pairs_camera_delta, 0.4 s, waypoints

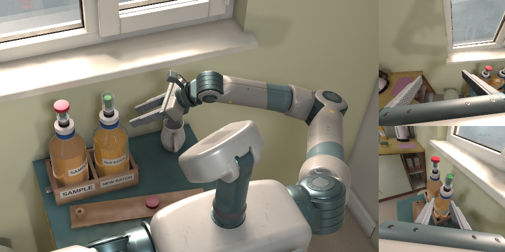R -151 -29 1809, -80 30 53, 20 -69 69, 48. L -556 -17 1337, -45 -10 89, 86 -29 41, 128. Base. Camera 1598, 5 -69 -72

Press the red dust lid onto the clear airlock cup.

R: position x=+48 y=+141 z=+63 rotation rx=-0.6 ry=+3.1 rz=+1.6 grip=+9 | L: position x=+0 y=+0 z=+0 rotation rx=-0.1 ry=-0.1 rz=+0.0 | base forward=+0 left=+0 turn_left=+0.0
